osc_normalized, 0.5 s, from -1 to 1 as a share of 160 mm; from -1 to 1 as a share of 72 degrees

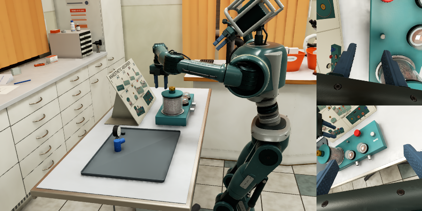R 286 -315 333, 67 32 -67, 4 -92 -39, 110. L 526 -15 156, 1 -5 -100, -100 4 -2, 44. Base. Camera -91 1487 659, 37 -86 -35, -93 -38 -4

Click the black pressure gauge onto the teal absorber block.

[0.000, 0.000, 0.000, 0.000, 0.000, 0.000, -1.00, 0.075, 0.517, 0.063, -0.041, -0.009, 0.277, 0.20, 0.000, 0.000, 0.000]
